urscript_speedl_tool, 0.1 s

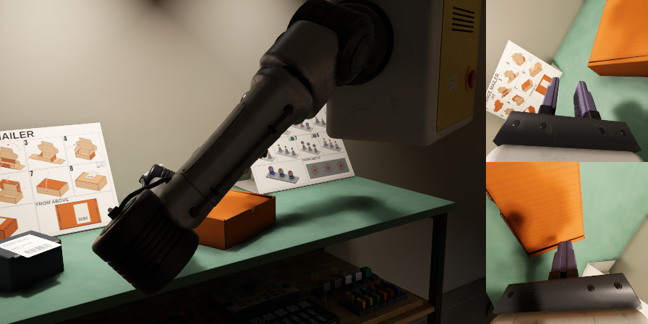R -9 293 1282, -25 95 17, -78 -31 54, 0. L -182 289 1065, -16 29 94, 54 83 -16, 28. Base. Camera 442, 0 21 98, 100 2 0

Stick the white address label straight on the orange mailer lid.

speedl(in_tool([0.000, 0.000, 0.000, 0.00, 0.00, 0.00]), a=5) # right
rq_move(254) # right
speedl(in_tool([-0.177, 0.012, -0.035, 0.08, -0.62, 0.16]), a=5) # left
rq_move(179) # left
set_base([0.000, 0.000, 0.00])
